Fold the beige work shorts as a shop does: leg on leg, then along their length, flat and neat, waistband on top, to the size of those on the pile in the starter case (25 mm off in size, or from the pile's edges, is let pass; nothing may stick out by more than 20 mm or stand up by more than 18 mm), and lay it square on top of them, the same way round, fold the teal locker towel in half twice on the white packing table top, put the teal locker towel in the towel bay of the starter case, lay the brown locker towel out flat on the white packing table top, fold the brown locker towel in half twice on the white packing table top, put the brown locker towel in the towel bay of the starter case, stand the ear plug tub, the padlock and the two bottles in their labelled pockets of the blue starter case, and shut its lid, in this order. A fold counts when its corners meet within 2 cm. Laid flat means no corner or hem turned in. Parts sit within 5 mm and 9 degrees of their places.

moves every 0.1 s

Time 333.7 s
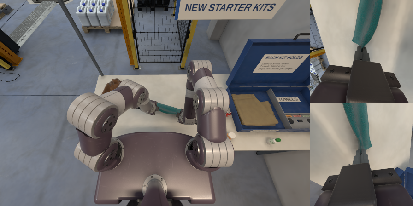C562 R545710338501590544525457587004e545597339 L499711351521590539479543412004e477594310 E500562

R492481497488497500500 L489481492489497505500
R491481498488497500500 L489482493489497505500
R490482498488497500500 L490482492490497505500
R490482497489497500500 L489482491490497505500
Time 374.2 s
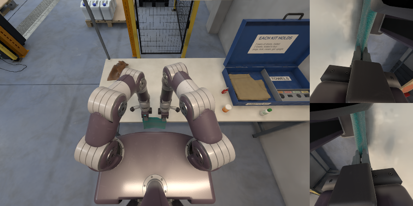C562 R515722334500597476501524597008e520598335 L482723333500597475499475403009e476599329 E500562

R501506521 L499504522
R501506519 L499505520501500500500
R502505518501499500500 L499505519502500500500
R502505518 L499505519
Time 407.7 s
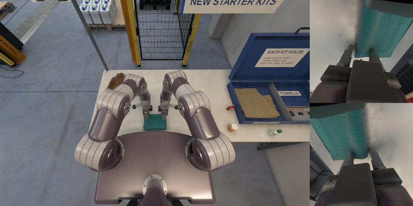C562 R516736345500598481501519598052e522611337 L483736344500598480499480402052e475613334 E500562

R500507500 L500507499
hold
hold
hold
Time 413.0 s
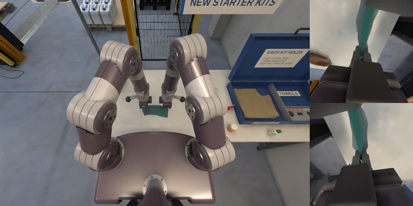C562 R516686341500600500501500600009e523561324 L482686340501600500499500400012e474563319 E500562

L500500499
hold
hold
hold
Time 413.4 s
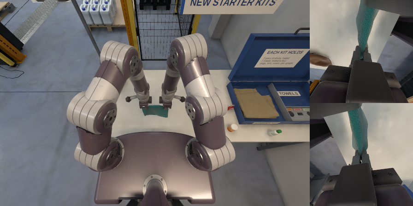C562 R516686341500600500501500600009e523561324 L483687340501600500499500400012e474563319 E500562

hold
hold
hold
hold
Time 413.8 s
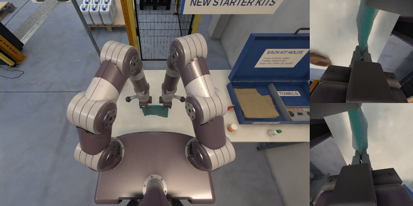C562 R516686341500600500501500600009e523561324 L483687340501600500499500400012e474563319 E500562

hold
hold
hold
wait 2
B500498500
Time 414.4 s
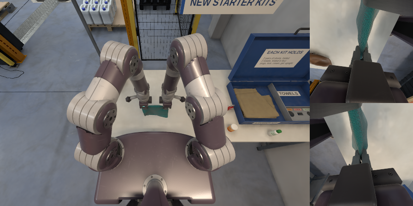C562 R516686341500600500501500600009e523561324 L483687340501600500499500400012e474563319 E500562

B501494500
B501489500
B502485500
R503500499 L502500499500500501500 B502480500
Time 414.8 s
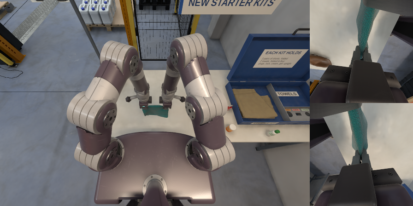C562 R517686341500600500501500600009e524561324 L483687340501600500499500400012e475563319 E500562

B503476500
B503472500
B504468500
B504463500
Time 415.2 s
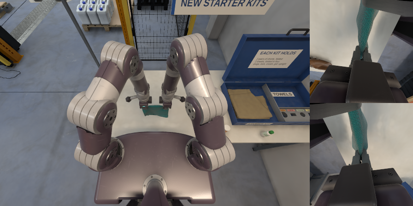C562 R517686341500600500501500600009e523561324 L483687340500600500499500400012e475563319 E500562

B505460499
B505456499
B506453500
B506450500
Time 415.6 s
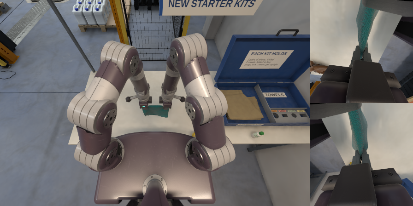C562 R517686341500600500501500600009e523561324 L483687340500600500499500400012e474563319 E500562

B506446500
B507443500
L501499499 B507440500
B507438499
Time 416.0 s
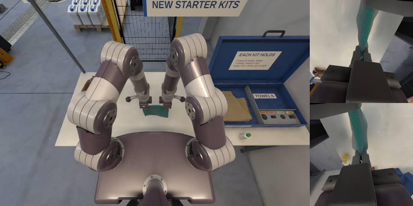C562 R517686341500600500501500600009e523561324 L483687340500600500499500400012e475563319 E500562

B507435499
B508433500
B508431500
B508430500
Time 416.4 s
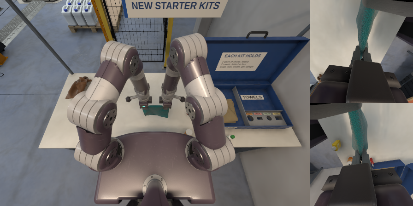C562 R516686341500600500501500600009e523561324 L483687340500600500499500400012e474563319 E500562

B509428500
B509428500
B509427499
B508426499
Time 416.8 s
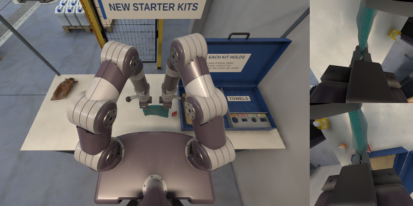C562 R516686341500600500501500600009e523561324 L483687340500600500499500400012e474563319 E500562

B508426500
B509427500
B509426500
B509426499
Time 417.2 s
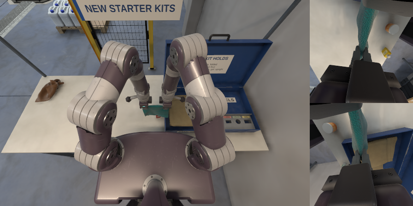C562 R516686341500600500501500600009e523561324 L483687340500600500499500400012e474563319 E500562

B508427499
B508429500
B508430500
B508432500
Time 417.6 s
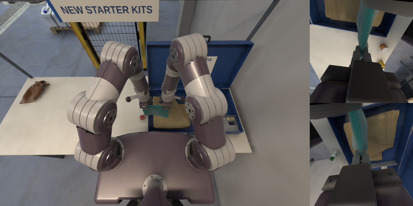C562 R516686341499600500501500600009e522561324 L482687340500600500499500400012e474563319 E500562

B508434500
B508436500
B507438499
B507441499
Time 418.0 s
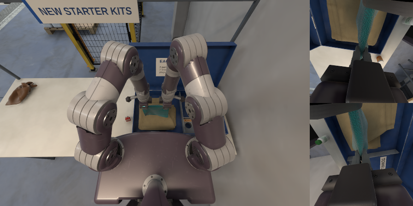C562 R516686341499600500501500600009e522561324 L482687340500600500499500400012e474563319 E500562

B507444500
B506447500
B506450500
B506453500
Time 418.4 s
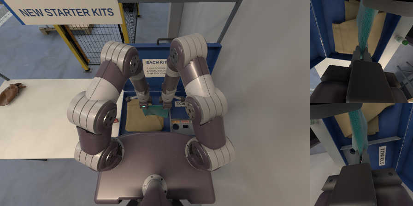C562 R516686341499600500501500600009e522561324 L482687340500600500499500400012e474563319 E500562

B505457500
B504461500
B504464500
B504468499
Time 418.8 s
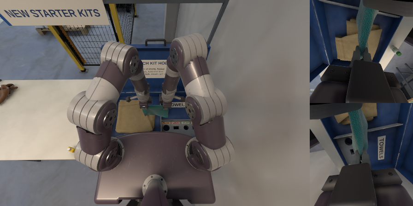C562 R516686341499600500501500600009e522561324 L482687340500600500499500400012e473563319 E500562

B503473499
B503477500
B502482500
B501486500
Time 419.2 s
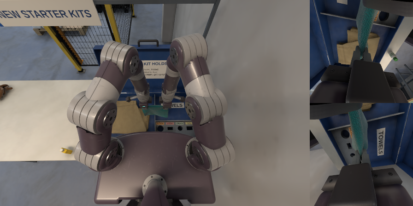C562 R516686341499600500501500600009e522561324 L482687340500600500499500400012e473563319 E500562

B501490500
B501494500
hold
hold
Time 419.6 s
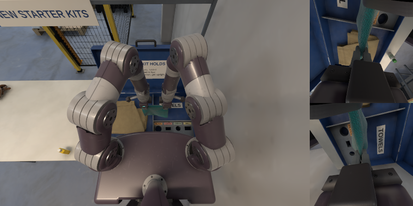C562 R516686341499600500501500600009e522561324 L482687340500600500499500400012e473563319 E500562

hold
hold
hold
hold
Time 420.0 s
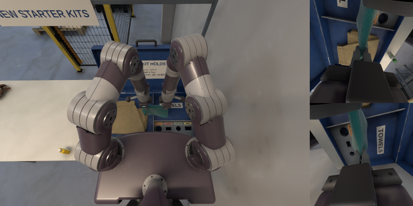C562 R516686341500600500501500600009e523561324 L483687340500600500499500400012e474563319 E500562

R500499499500500500500
R500499499 L500499499
R504500498 L503499498
R510500497 L509500497
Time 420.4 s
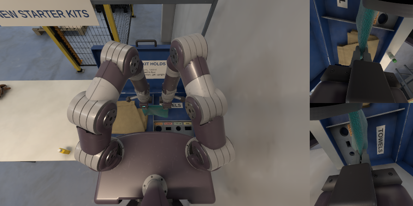C562 R517686341500600501501499600009e523561324 L483687340500600500499500400012e475563319 E500562

R515500496 L515500496
R519500495 L519500495
R522501493 L522502493
R522503492499499500500 L523503491500499500500
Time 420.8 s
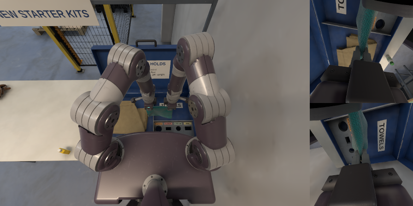C562 R525686339499600501501499600009e528560326 L491687338500600500499500400012e480564317 E500562

R523503491 L523503490
R524504489 L524504490
R524505487 L525505489499500499500
R524507486499500500500 L525506486
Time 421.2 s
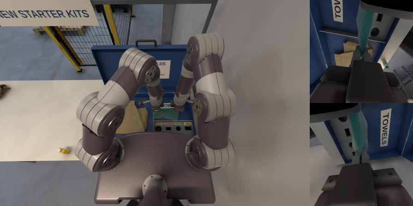C562 R535688335500600500500500600009e536562327 L501689334499600500500500400012e487566314 E500562

R523508485498499500500 L524508485499500499500
R522509484 L523510484498500499500
R519510485498500500500 L520511485
R515512487 L516512487498500500500
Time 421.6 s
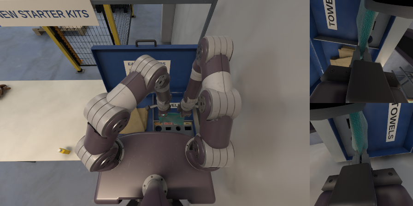C562 R545693329499600498499502600009e545566330 L511694328500600498500498400012e495570311 E500562

R511513491498500499500 L512514490498500500500
R508515494497500499500 L508516493497500499500
R505515496497500499500 L505516496497500499500
R502514497498500499500 L503515497
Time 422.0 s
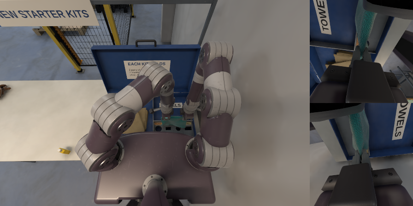C562 R549700326500600495499505600009e549573334 L515700325500600494500494400012e499577312 E500562

R501509498498500500500 L502510498499500500500
R500503498 L500504498
hold
hold
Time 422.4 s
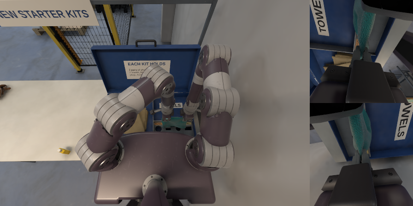C562 R550703326500600493499507600009e550576335 L515703325499600493500493400012e500579312 E500562

hold
hold
hold
R498499499 L499499500
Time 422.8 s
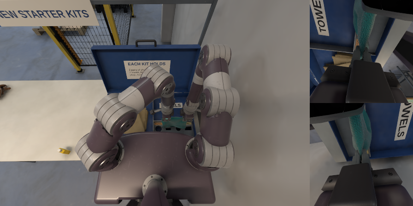C562 R550703326500600493499507600009e550576335 L516703325500600493500493400012e500579313 E500562

R498499499
hold
hold
R499499499
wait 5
R499496502499500500500 L499497503
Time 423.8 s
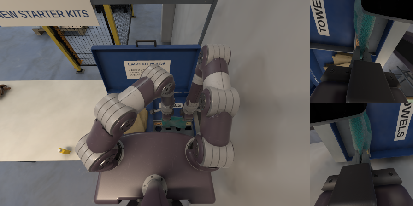C562 R549703326500600493499507600009e550576335 L515703325499600493500493400012e500579313 E500562

R499494506498500500500 L498494507499500499500
R499495509 L498494509498500499500
R499497511498500499500 L498497510498500500500
R498499512498500500500 L499500512
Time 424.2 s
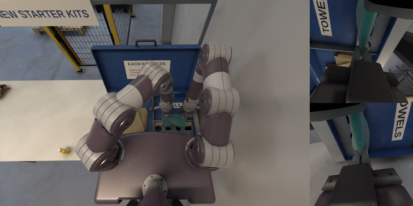C562 R549701330500600491499509600009e550574335 L515702329500600491500491400012e498579315 E500562

R498503513498500500500 L499503514499500500500
R499506514498500499500 L499506515
R500508516498500499500 L499508515499500500500
R500509516 L499509516498499500500
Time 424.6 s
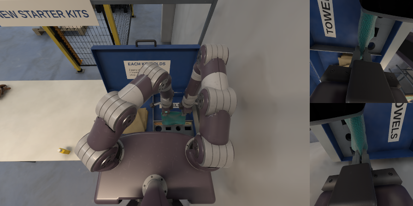C562 R549703337500599488500512599009e549577336 L515704336500599489500489401012e496584319 E500562

R499510515499500500500 L499510515
R499511514498500500500 L498512515499500500500
R499513514 L498513514
R499515514499500500500 L499514513499500500500
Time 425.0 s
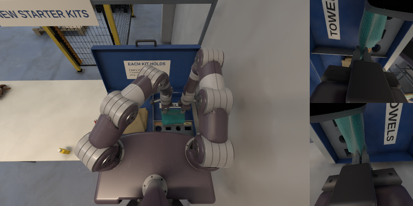C562 R549709343500599486500514599009e549584339 L515710342500599486500486401012e495591323 E500562

R499515514499500500500 L499515514499500500500
R499515513499500500500 L499516514499500500500
R499515513499500500500 L499515514
R499515513499500500500 L499515513500500499500
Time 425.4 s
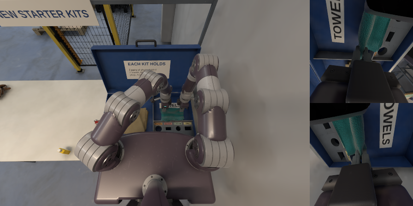C562 R549716350500599484500516599009e549592341 L515717349499599484501484401012e494601327 E500562

R499514513 L499515513500500499500
R499514512499500499500 L499515512
R499514512 L498514512500500500500
R499513511 L498513512
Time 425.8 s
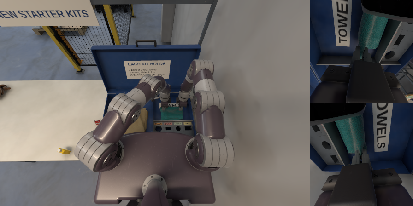C562 R549723356500598483500517598009e548601342 L515724355500599483500483401012e493611329 E500562

R499513510500500500500 L499513510500500500500
R499513509 L499513509
R500512509 L499512509
R500510508 L499511508
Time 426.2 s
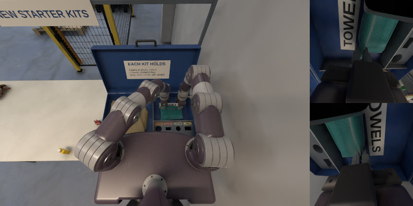C562 R549729360500598483500517598009e548609343 L515730359500598483500483402012e491622329 E500562

R499509506 L499510507
R499508505 L499509505
R499507504 L499507504
R500504502
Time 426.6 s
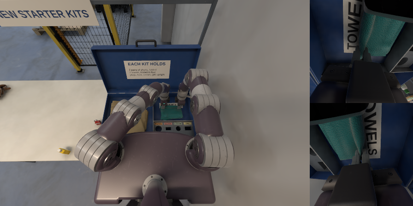C562 R549733363500598483500517598009e548614342 L515734362500598483500483402012e490630329 E500562

L499501500
R500500499500500500500
hold
R499499499 L499498499
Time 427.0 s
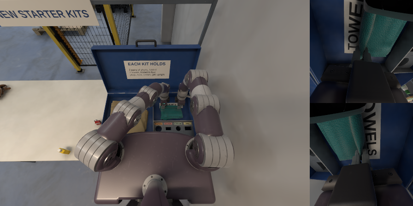C562 R549734364500598482500518598009e548615343 L515735363500599483500483401012e489630329 E500562

R499493499 L499493499
R500487499501500500500 L499487498
R500482498501500500500 L499482498501500500500
R499479497501500500500 L499479497502500500500
